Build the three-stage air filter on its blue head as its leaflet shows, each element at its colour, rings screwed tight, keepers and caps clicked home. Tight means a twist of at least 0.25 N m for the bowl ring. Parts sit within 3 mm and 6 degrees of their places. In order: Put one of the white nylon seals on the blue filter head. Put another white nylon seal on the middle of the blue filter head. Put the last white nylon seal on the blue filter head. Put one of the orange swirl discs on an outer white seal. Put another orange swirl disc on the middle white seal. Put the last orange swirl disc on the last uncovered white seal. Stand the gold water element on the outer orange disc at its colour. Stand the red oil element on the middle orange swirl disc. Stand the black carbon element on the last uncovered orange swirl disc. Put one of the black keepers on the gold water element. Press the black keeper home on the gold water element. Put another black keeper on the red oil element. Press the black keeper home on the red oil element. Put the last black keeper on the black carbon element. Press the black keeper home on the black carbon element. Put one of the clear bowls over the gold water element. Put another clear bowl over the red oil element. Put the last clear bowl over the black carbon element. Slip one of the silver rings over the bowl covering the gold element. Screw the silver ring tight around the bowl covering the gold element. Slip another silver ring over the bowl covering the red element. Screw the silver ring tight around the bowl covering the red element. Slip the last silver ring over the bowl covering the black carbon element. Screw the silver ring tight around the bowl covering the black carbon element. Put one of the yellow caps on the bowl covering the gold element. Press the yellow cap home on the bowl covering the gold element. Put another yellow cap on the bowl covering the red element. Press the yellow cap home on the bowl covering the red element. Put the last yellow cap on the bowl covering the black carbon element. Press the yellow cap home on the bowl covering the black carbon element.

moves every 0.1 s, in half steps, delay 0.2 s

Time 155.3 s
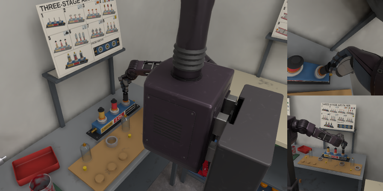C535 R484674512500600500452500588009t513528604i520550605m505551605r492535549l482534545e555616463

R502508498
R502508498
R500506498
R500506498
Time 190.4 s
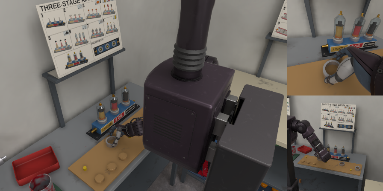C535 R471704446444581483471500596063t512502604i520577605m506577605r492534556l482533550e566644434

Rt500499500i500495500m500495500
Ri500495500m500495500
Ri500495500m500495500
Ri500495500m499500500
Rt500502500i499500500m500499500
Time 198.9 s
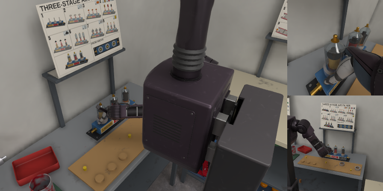C535 R456694475441580511518500598070t513498605i520581605m505581606r492534553l482533548e543645435

R512502474501494504500l501500501
R520500474
R531500479
R534498476m500497500e536500500
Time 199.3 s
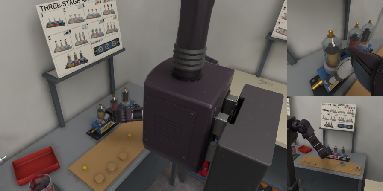C535 R456696473432573506509500600070t513498605i520581606m505581606r492534555l482533549e548646434

R532498470i499494501e534500496
R520498462i499492501e525504490
R509500458i500491501e515506483
R497500456i500491501e503510481
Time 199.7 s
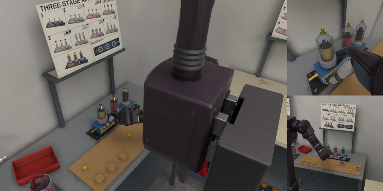C535 R463696468432573506508500600072t513498605i520586604m505580605r492534556l482533550e555646434

R482500456i501490502e491512481
R467500461e477512484
R460502468i503489502
R473504472
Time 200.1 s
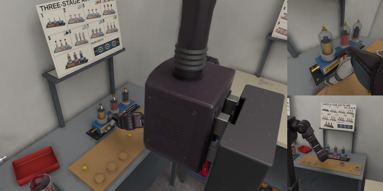C535 R465695461432573507509500600071t513499605i517584604m505580605r492534556l482533550e557648430

R504502473i501503500
R546500506i500506500
R569498549i500506499e559474535
R541498586e531468550
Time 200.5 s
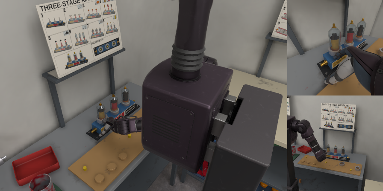C535 R460696454432573506508500600066t513499605i520574606m505580605r492534556l482533550e554649426

R492500599e482476550
R437500573e434492529
R412498533e414502508
R436498495e440506494
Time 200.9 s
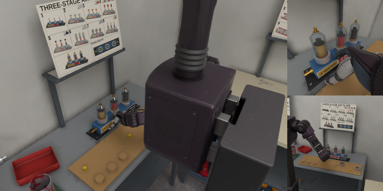C535 R468696469432573505508500600069t513499605i520580605m505580605r492534556l482533550e559645434

R484498476
R522498476
R535498480m500498500
R534498474
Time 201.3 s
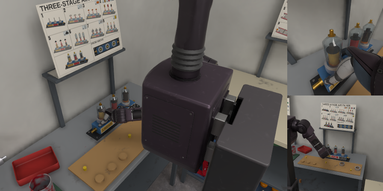C535 R456696472432573505508500600071t513499605i520582605m505582605r492534556l482533550e548645435

R529498469i500494502m500498500
R522500462i500493502
R511500458i500491502
R497500456i500490502e504508485
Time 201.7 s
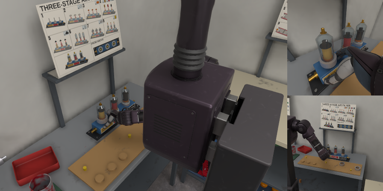C535 R463696468432573505508500600072t513499605i520586604m505581605r492534556l482533550e555646433

R482500456i501489502e491510485
R469500461i502488502e479510485
R460502466i502487502
R468504467i505488502
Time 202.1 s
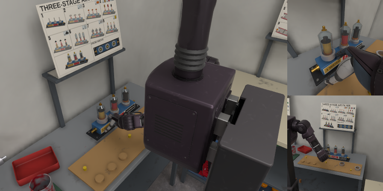C535 R465695461433573507510499600072t513499605i517586604m505580605r492534556l482533550e557647430

R497502472i502500500
R545500505i501506499
R569498549e561474536
R545498588i499505499e531468552
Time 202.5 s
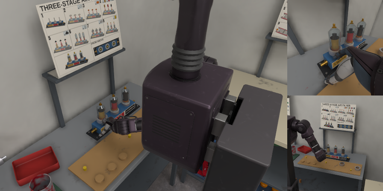C535 R460696454432574506508500600066t513499605i520573606m505580605r492534556l482533550e554649427

R492500599e482476548
R437500573e434492529
R410500533e412502509
R438498494
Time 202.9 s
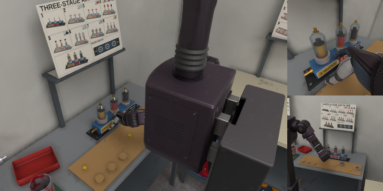C535 R468696469432573505508500600069t513499605i520580605m505580605r492534556l482533550e559644435

R484496476
R522498476
R535498480m500498500
R536498476i500496501
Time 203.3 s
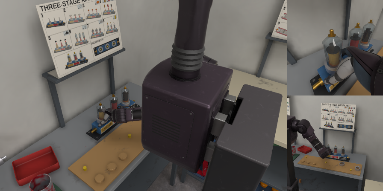C535 R456696472432573505508500600071t513499605i520582605m505582605r492534556l482533550e548645435

R531498468i500494501m500498500
R520500460
R511500458i500492502e516506487
R497500456i501491502e504508487
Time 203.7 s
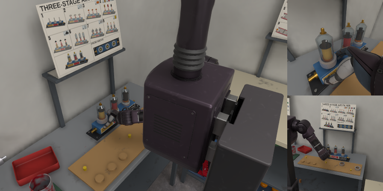C535 R463696468432573505508500600072t513499605i520585604m505581605r492534556l482533550e555646433

R482500456i501490502e491510483
R469500461i502488502e479512481
R460502466i502487502e473510484
R468504467i504488502e482508487
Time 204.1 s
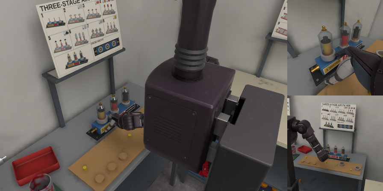C535 R465695461433574507510500600072t513499605i517587604m505580605r492534556l482533550e557647430

R497502472i502500500e509504490
R545500505i501505500e544490511
R571498549i500507499e561474534
R543498586e530470548
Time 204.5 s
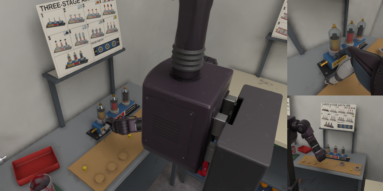C535 R460696454432574506508500600066t513499605i520574606m505580605r492534556l482533550e554649427

R492500599e482476548
R437500571e434492529
R413500535e414502508
R436498495
